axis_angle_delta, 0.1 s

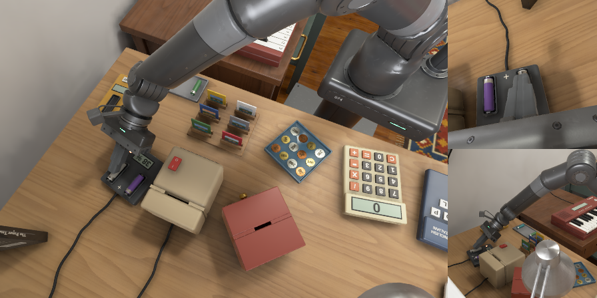R 666 -449 51, 79 -6 -61, -7 -100 1, 0. Camera 703 -129 633, -34 -19 -92, -51 86 1

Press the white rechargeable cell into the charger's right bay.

position: -0.1 0.0 0.2; rotation: 0.25 0.95 -0.20 2.6; gripper: 4.0
